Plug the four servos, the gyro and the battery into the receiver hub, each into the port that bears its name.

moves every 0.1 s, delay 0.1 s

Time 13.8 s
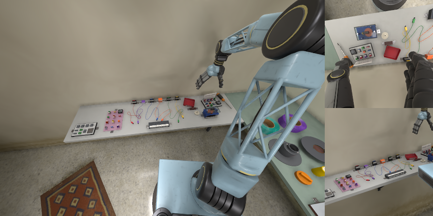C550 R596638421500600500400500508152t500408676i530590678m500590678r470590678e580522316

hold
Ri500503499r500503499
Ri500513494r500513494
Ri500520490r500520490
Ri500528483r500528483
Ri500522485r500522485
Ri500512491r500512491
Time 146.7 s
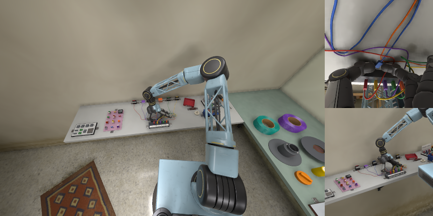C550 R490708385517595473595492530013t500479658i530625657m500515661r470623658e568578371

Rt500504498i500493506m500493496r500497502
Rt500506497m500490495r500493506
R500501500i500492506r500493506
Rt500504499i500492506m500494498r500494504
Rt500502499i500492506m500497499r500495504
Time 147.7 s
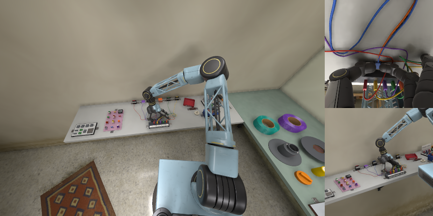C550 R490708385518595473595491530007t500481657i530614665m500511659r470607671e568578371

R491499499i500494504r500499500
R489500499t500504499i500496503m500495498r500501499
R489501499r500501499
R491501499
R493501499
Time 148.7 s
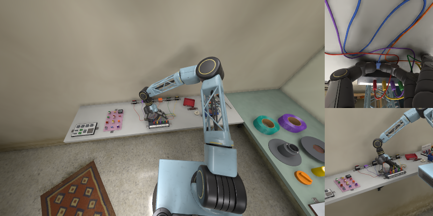C550 R483708384518595473595491530008t500482658i530616664m500513660r470616664e563580372

Rm500504500
R500500501t500498500i500502498m500501500r500502498
R499500503
R498500505t500498501
R498500505t500500501
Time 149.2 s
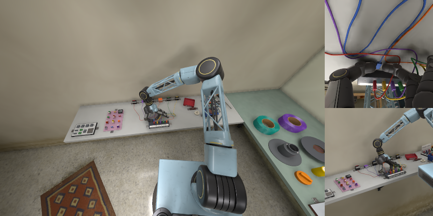C550 R483708385517595473595491530014t500480657i530625657m500518660r470625656e563580372

R499500504t500500501
R500501502
hold
hold
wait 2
R501500500500504500500
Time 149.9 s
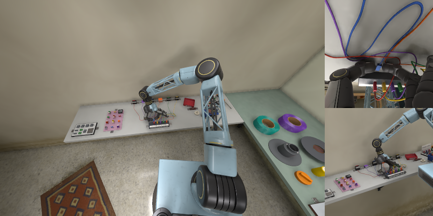C550 R483708387517595473595492531014t500481658i530625657m500518660r470625656e562581372

R501500500500508500500
R501500500500509500500
R501500500500507500500
hold
hold
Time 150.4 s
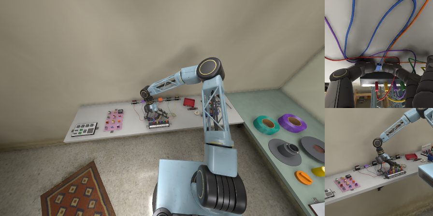C550 R483708387514595471598492519014t500480658i530625657m500518660r470625656e564580372

Rt500501500m500499500
R500501499t500505500m500495500
hold
Rm500495500
Rt500500499m500498499r500499501
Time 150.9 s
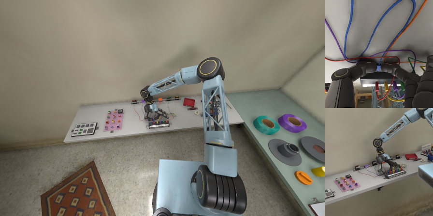C550 R483708387513595471598492519008t500483658i530625657m500515660r470625656e564580372

Rt500504497i500495504m500493496r500496504
Ri500493506m500492496r500493506
Rt500503499i500493506m500495498r500493506
Ri500493506r500492506
Ri500494504r500493505
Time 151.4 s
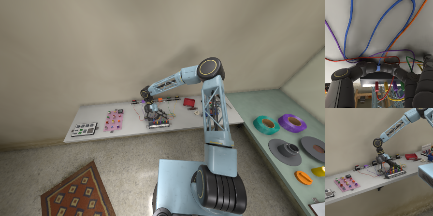C550 R483708387514595471598492519007t500484658i530618663m500514659r470618662e564580372

Ri500497502
hold
Ri500497502
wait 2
Ri500498501r500501499
Rt500500499i500503498m500499499r500506496
R500501500500500500500t500498500i500505496m500502500r500510492
Ri500509493m500503500r500510492
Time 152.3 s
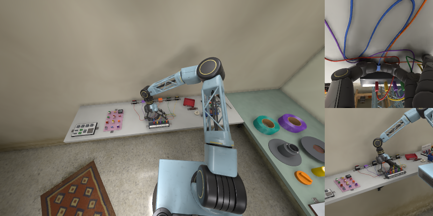C550 R483708387514595471598492519007t500483658i530617663m500514660r470616664e564580372

R500500500t500498501m500503501r500507494
Rt500497501m500503501
R500499501m500501501
R500498502
R500498502
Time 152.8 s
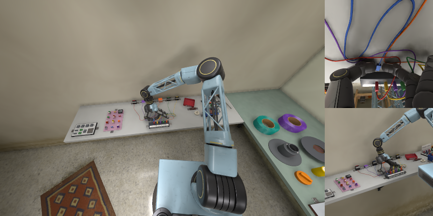C550 R483708387514595471598492519013t500481658i530625657m500517660r470624657e564580372

Rt500501500
Rt500501500
Rt500503500m500498500
Rt500505500m500494500
Rt500505500
Rt500504500m500494500
Rt500501499m500497498
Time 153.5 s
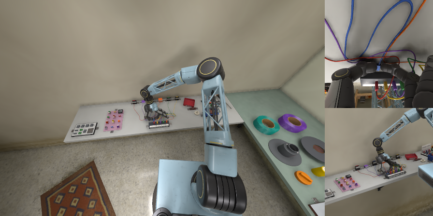C550 R483708387514595471598491519006t500484658i530625657m500513661r470624657e564580372

Rt500504497i500497503m500491495r500495504
Rt500508495i500493506m500486492r500493506
Rt500509495i500492507m500485492r500492506
Rt500506496i500492506m500489494r500492506
Rt500504497i500492506m500492496r500492506
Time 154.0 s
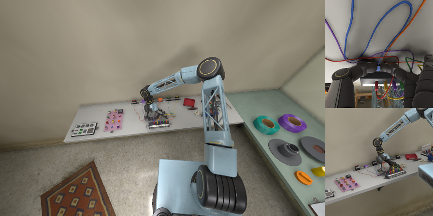C550 R483708387514595471598491519005t500484658i530620661m500512661r470618662e564580372

Ri500492506r500492505
Ri500492505r500492505
Rt500505497i500492505r500492505
R499500500t500506496m500490494r500492505
R498498500t500507496i500492505m500488493r500492504
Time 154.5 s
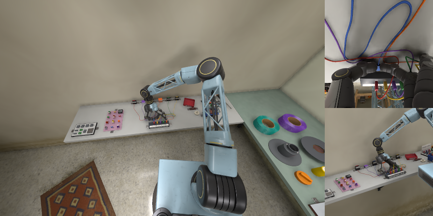C550 R483708387514595471598491519005t500484658i530612667m500512661r470607670e564580372

R498495500t500508496i500492505m500487493r500491504
R498491499t500509495i500492505m500486492r500493504
R497486499t500508496i500493504m500487493r500495503
R496481499t500506497i500495503m500491495
R495478500t500505497i500496502m500492496e496485493
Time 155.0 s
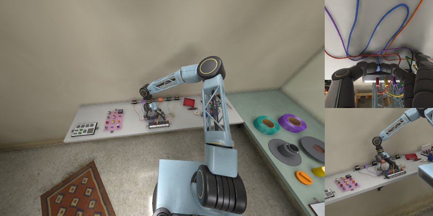C550 R482705387514595471598491519005t500484659i530604672m500512661r470597675e564578371

R495477500502502498500e493481491
R494478498505504496500
R495481498508507494500i500498500
R496483498511510492500t500506497m500490495
R495484498512511491500t500507496i500498501m500489494
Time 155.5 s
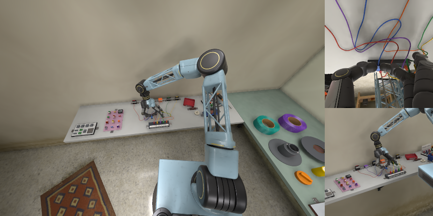C550 R479692387517596477598485512005t500484659i530598675m500512661r470595676e559567366

R495485497513510491500t500508495i500498501m500488493
R496487497513510491500t500509495m500487492
R496487496513511491500t500510494m500485491
R495488496513511491500
R495489496512510491500
